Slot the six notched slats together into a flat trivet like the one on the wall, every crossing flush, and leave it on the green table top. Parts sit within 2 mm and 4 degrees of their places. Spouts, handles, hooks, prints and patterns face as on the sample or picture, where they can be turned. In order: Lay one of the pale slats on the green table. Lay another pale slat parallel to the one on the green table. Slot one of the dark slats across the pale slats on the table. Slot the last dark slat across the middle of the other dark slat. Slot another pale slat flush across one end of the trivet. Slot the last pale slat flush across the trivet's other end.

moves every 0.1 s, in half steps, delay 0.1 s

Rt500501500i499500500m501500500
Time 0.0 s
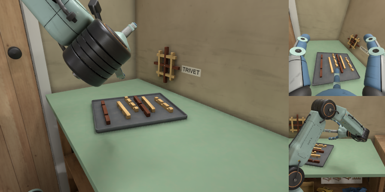C521 R477513379492507599597525505142t500418647i571541647m429541647e419459348

R501506508498500500500t500512500i490494500m510494500
R501516522496498499500
R502524537490496498500t500511499i491495499m509495499
R504528543484494498500t500507499i491495499m509495499
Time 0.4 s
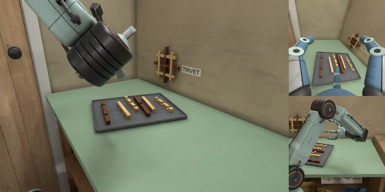C521 R477515382491510599597525506125t500429647i561535647m439535647e419459349

R504526543478492497500t500506500i490495500m510495500
R504524539474490496500t500505500i490494500m510494500
R505520535475490494500t500505500i489494500m511494500
R503520533475492494500t500507500i490494500m510494500
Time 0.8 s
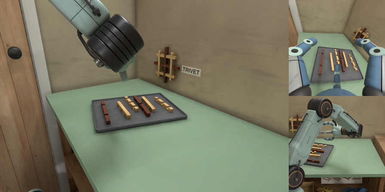C521 R478521391486526596597524508103t500437647i550529647m450529647e419458354

R503520535475492494500t500508500i490494500m510494500
R503520535475490494500t500509500i490494500m510494500
R503520535475490494500t500509500i490494500m510494500
R503520535475490492500t500509500i490494500m510494500
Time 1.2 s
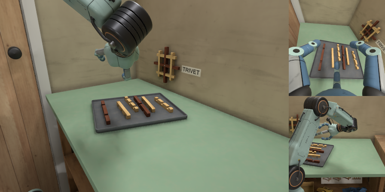C521 R479526398480544588597521511079t500447647i538522647m462522647e418457359

R503520535475490492500t500510500i490494500m510494500
R503520535475492492500t500512500i490494500m510494500
R501522535475492492500t500512500i496497500m504497500
R501520535475490490500t500512500i495497500m505497500
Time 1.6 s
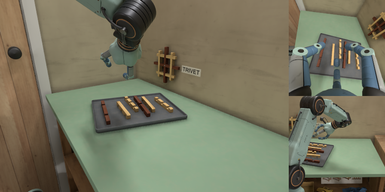C521 R479531405477560576597519514052t500460647i527516647m473516647e416456364

R503520535475490490500t500512500
R503520535475490490500t500503499i493496498m507496498
R503522535475490490500t500510496i484491493m516491493
R501522535475492490500t500504499i495497498m505497498
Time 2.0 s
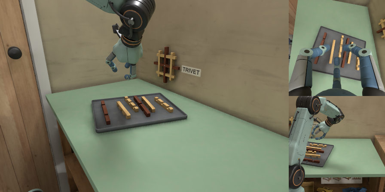C521 R480536412477575562597515518036t500471646i522512646m478512646e415456370

R501522535477492488500t500512497i490494496m510494496
R500520536477490488500t500498501i504502502m496502502
R503522535476490488500t500496503i508505504m492505504
R503522535476490488500t500494503i510506504m490506504
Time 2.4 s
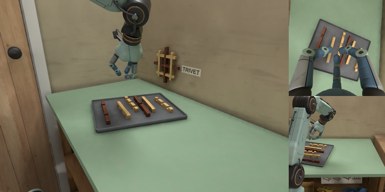C521 R481541419479586546597511523021t500477644i514508643m486508643e414456376

R501522535477490488500
R501522535478490486500
R501524535478490486500
R501526533478490486500
